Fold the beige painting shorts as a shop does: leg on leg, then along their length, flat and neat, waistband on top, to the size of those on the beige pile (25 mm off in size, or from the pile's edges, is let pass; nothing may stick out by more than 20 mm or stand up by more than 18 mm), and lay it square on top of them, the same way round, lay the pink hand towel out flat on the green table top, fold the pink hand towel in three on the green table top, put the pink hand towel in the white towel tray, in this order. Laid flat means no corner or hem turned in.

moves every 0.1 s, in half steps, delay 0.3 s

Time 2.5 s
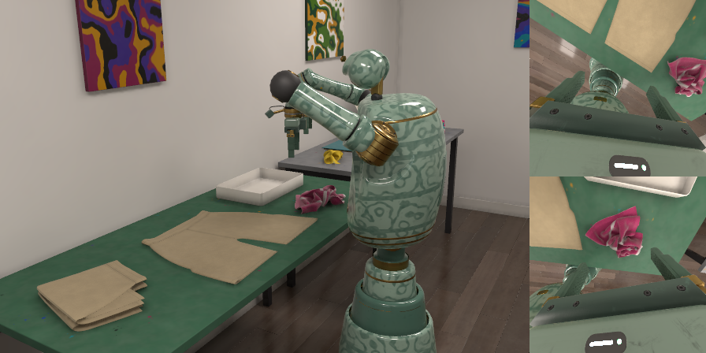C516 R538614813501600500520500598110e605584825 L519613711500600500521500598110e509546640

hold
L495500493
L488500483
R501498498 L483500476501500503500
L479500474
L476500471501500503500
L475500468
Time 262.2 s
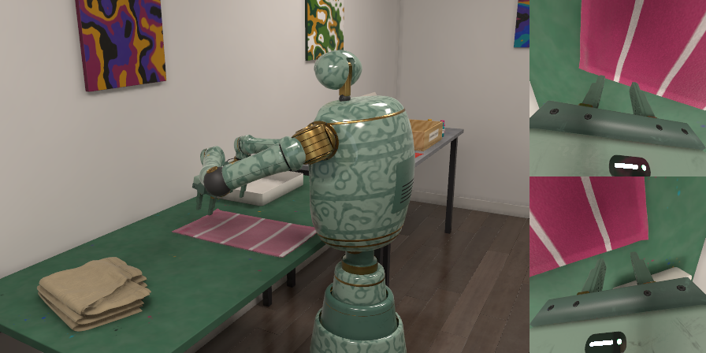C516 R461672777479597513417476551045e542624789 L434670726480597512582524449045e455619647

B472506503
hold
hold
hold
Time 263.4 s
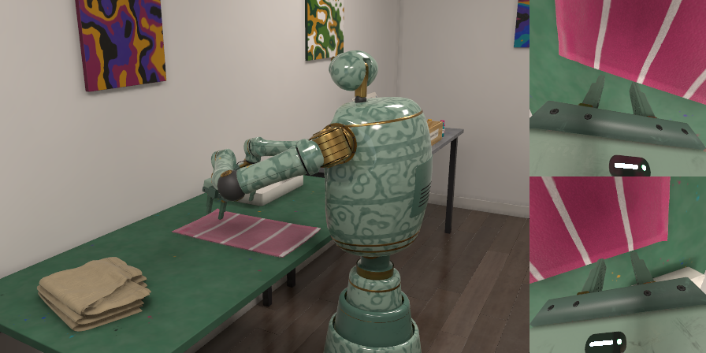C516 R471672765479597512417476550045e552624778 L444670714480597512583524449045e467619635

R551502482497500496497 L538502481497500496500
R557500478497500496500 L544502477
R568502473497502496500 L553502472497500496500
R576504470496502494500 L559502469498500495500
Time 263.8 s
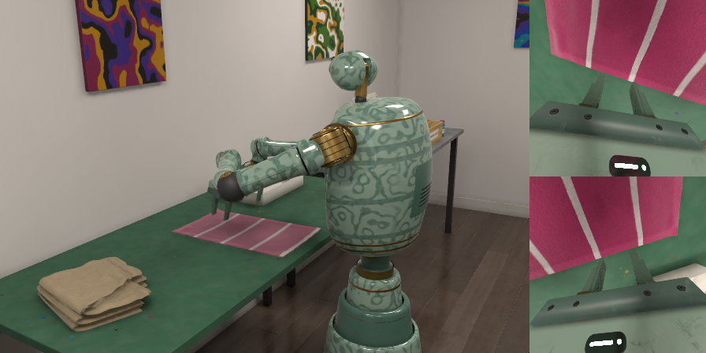C516 R479672762481597512416477550043e557625781 L451670711481597511583522449042e467619632

R581506466496500494500 L566504465498500495500
R584506463496500494496 L572506461496500494496
R590506461497500492500 L576508457496500494500
R591508459495500491500 L577510455496500494500
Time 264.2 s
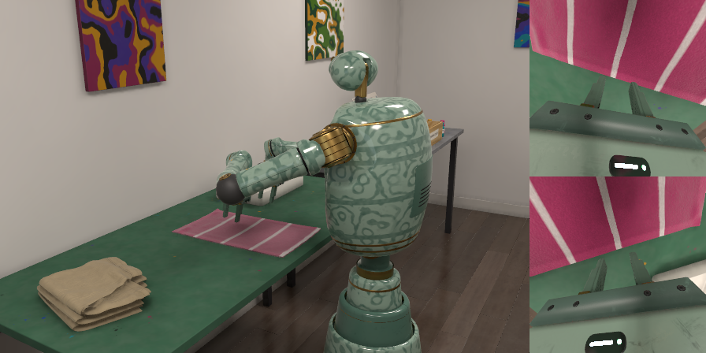C516 R494673757483598510416480551042e566626787 L462671705484598510584519449042e467620627

R589512458495500493500e537510511 L575512454496500494500
R584518458496500494500e533516505 L575516454495500493500
R577522459496500494500e529514500 L572520457496502494500
R570524460496502494500e526516497 L566522459496500494500
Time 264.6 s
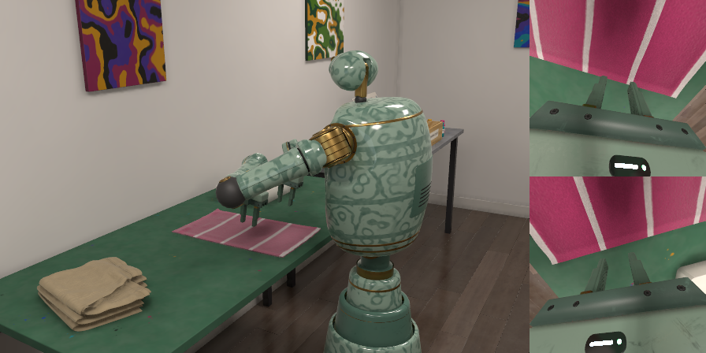C516 R513674748487599508415485551038e574627791 L478672696487599508584515449038e467620621

R562524463496500494500 L559522460
R553522468498500495500 L553522463497500496500
R546520473498500495500 L545520471497500496500
R538520476 L539518474497500496500
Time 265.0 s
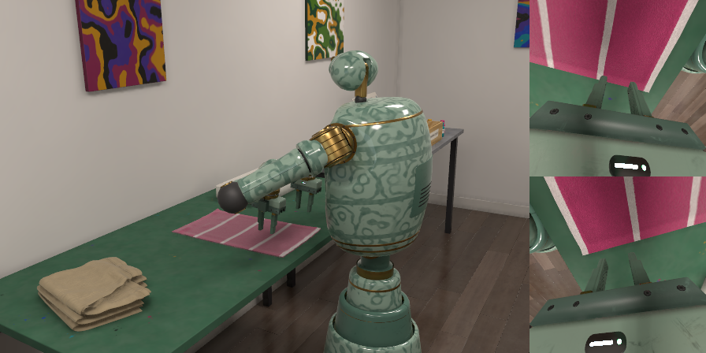C516 R530678739491599505415490552038e581630792 L494677686492599505585510448038e469623617

R535518479499500497500 L536516475497502496500
R528512483499500497500 L529512481499500497500
R516506490 L517506488
R504502495498500499500 L504502495
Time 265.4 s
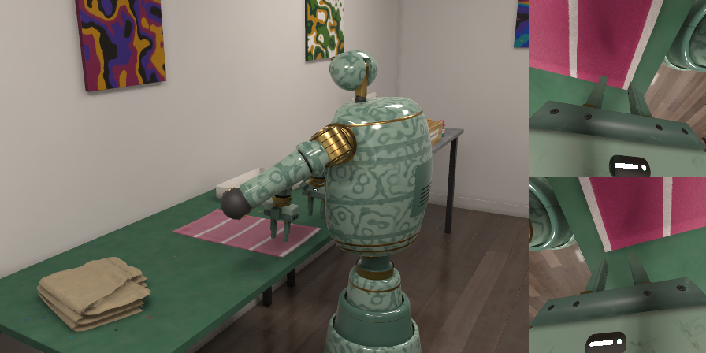C516 R541683733494600504415493552038e585634790 L504681679494600504585507448038e471627614

hold
hold
R496504494 L498504495e507508490
R492510489 L497510488
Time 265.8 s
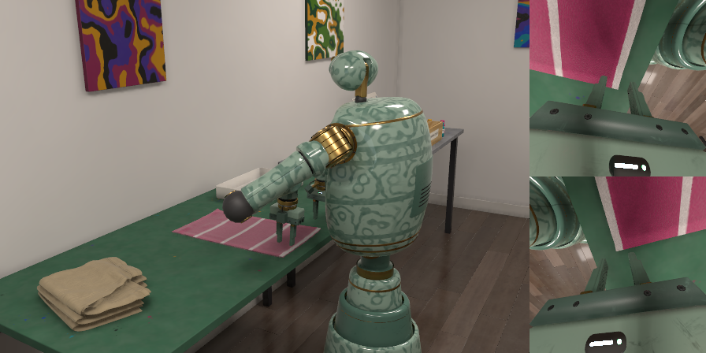C516 R545685731495600503415495552038e586635789 L508683676495600503585506448038e472628613

R489516486 L495518482498502499500
R490522484502500501500 L493522481
R494526488 L495526487
R498526495 L499526493
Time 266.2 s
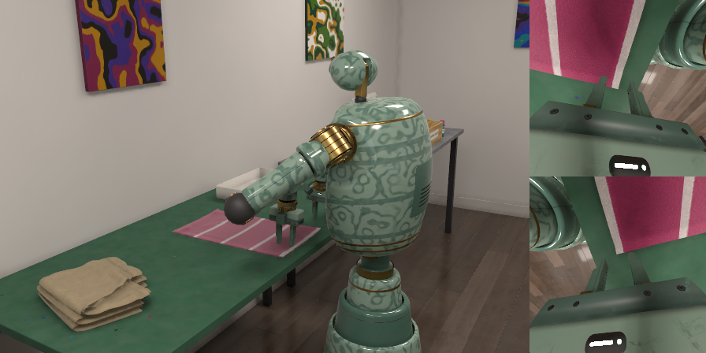C516 R544686729496600503415495552038e585636788 L508684675495600503585506448038e473629610

R499522497 L502522496
R500516500 L500514500
R500508500 L500508500
hold
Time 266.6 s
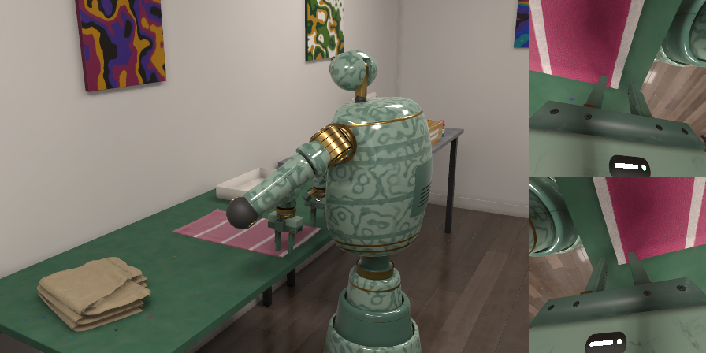C516 R542692727495600503415494552038e585640785 L507690672496600502585505447038e475631606

hold
hold
hold
hold
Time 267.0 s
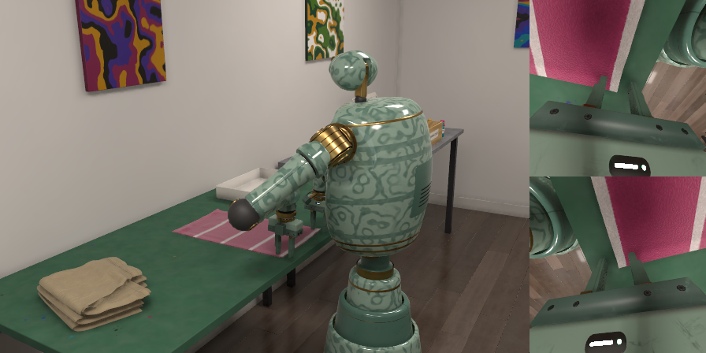C516 R542694727495600503415494552038e585641785 L507692672495600502585505447038e476632606

R500502500
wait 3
R500502500 L500502500
R500504500
L502504501
L500506500
hold
R500504500 L500504500
